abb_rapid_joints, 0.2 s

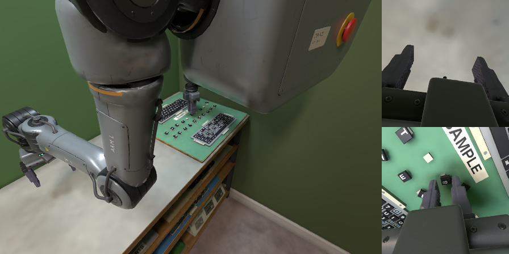R joints 19 5 6 68 -43 -87 -43, 521 -268 50, 0 0 -100, 98 -19 0, 22. L joints 5 2 22 94 1 -100 -23, 433 409 104, 0 0 -100, 0 -100 0, 94. Torso joints 594. Base. Camera -187 342 606, 62 -53 -58, -65 -76 0
T_ROB_R: MoveAbsJ [18.9,4.5,5.9,68.2,-42.8,-86.8,-43.2], vmax, fine, tool0;
T_ROB_R: g_MoveTo 21.8;
T_ROB_L: MoveAbsJ [5.1,2.3,21.9,94.1,1.4,-99.8,-23.4], vmax, fine, tool0;
T_ROB_L: g_MoveTo 94.0;
Set_torso [593.7];
Set_base [0.0,0.0,0.0];

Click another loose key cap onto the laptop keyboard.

T_ROB_R: MoveAbsJ [19.0,5.1,5.0,67.2,-42.3,-85.5,-43.2], vmax, fine, tool0;
Set_base [0.0,0.1,0.0];
